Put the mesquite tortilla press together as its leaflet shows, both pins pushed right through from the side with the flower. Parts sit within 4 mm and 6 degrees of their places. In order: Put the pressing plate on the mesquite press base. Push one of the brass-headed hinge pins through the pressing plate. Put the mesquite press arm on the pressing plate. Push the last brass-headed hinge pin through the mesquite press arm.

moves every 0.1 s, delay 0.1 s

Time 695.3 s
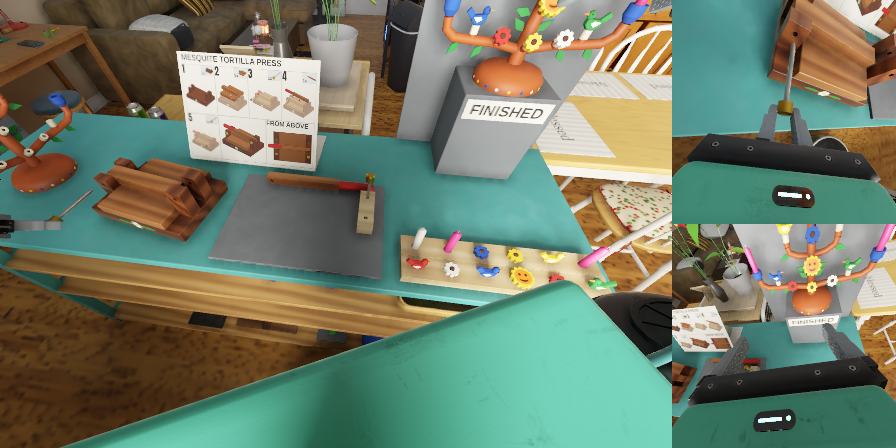C553 R583522354496552586600505502110e655544273 L337623344543572555590469470021e343587225

L507502511498501501500
L505500510
L504498510
L504498510
L505498512
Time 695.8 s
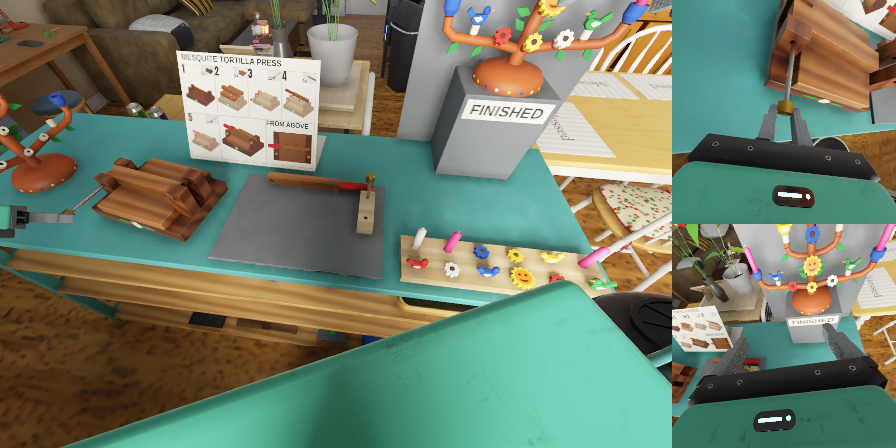C553 R583522354496552586600505502110e655544272 L340624350543574552590469470021e345588232

L506499514
L506499516
L506498516
L507499516
L507499517
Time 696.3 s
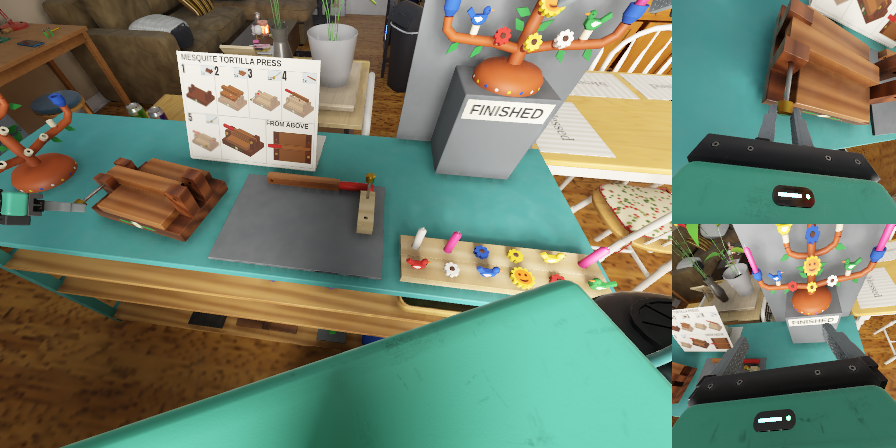C553 R583522354496552586600505502110e655544272 L343624358543574552590469470021e347590240

L507499517
L507498517
L507498516
L507498515
L506499513
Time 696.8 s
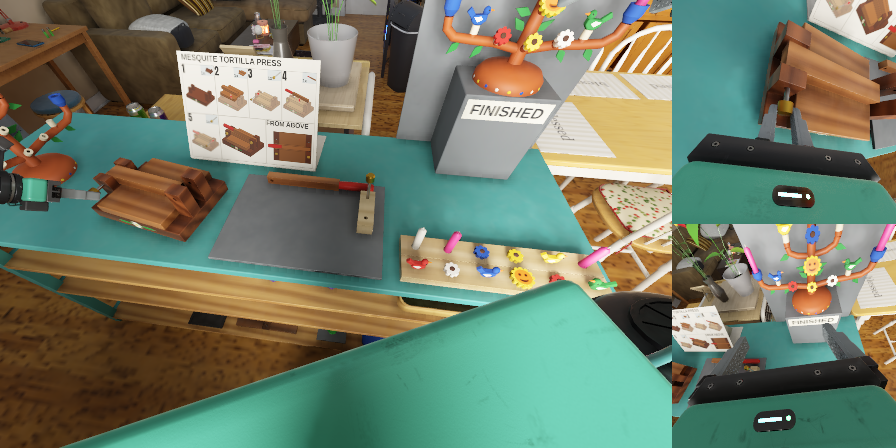C553 R583522354496552586600505502110e655544272 L346624368542574552590469470021e350590249

L505499510
L503499506
L502499503
L502498501
hold
